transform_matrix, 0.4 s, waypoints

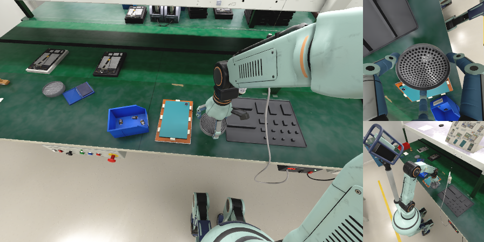R 375 115 117, 1 1 -100, -57 82 0, 104, tips 0 -61 146, 52 29 147, -52 29 147. Base. Head 5 58. Camera 50 216 636, 53 5 -85, 9 -100 0
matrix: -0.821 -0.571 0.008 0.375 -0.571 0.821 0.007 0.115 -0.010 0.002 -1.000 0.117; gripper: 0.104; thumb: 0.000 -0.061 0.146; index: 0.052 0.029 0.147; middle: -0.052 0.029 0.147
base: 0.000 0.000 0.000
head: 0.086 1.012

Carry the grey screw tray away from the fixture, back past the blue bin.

matrix: -0.821 -0.571 0.008 0.375 -0.571 0.821 0.007 0.115 -0.010 0.001 -1.000 0.117; gripper: 0.089; thumb: 0.000 -0.047 0.146; index: 0.032 0.019 0.146; middle: -0.033 0.019 0.145
base: 0.000 0.009 0.000
